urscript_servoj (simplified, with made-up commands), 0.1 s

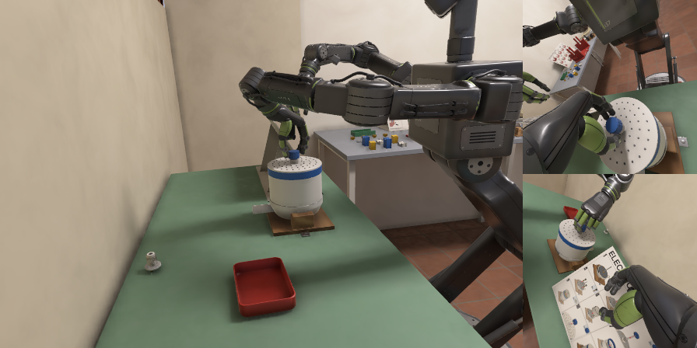R joints 138 63 -123 113 112 -55 1, 446 -222 270, 0 1 -100, 72 69 1, 32, tips 15 23 124, 23 70 125, 6 70 125, -10 40 66, -22 39 59. L joints 94 18 -84 59 128 -102 -93, 492 66 206, 0 -1 -100, 77 64 -1, 36, tips 15 -21 124, 24 -73 125, 6 -73 125, -10 -40 66, -22 -39 59. Torso joints 397. Base. Camera 535 1030 457, 5 -95 -31, -100 -3 -7
right: servoj([2.4033, 1.1057, -2.1404, 1.9712, 1.9582, -0.9630, 0.0106])
right: rq_move(171)
right: set_thumb([0.015, 0.023, 0.124])
right: set_index([0.023, 0.070, 0.125])
right: set_middle([0.006, 0.070, 0.125])
right: set_ring([-0.010, 0.040, 0.066])
right: set_little([-0.022, 0.039, 0.059])
left: servoj([1.6478, 0.3228, -1.4744, 1.0328, 2.2324, -1.7741, -1.6231])
left: rq_move(158)
left: set_thumb([0.015, -0.021, 0.124])
left: set_index([0.024, -0.073, 0.125])
left: set_middle([0.006, -0.073, 0.125])
left: set_ring([-0.010, -0.040, 0.066])
left: set_little([-0.022, -0.039, 0.059])
set_torso([0.397])
set_base([0.000, 0.000, 0.0000])

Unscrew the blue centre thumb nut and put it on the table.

right: servoj([2.4035, 1.1047, -2.1402, 1.9718, 1.9583, -0.9623, 0.0123])
right: rq_move(170)
right: set_little([-0.021, 0.039, 0.059])
left: servoj([1.6508, 0.3187, -1.4777, 1.0281, 2.2264, -1.7826, -1.6293])
left: set_little([-0.021, -0.039, 0.059])
set_base([0.000, 0.000, -0.0003])
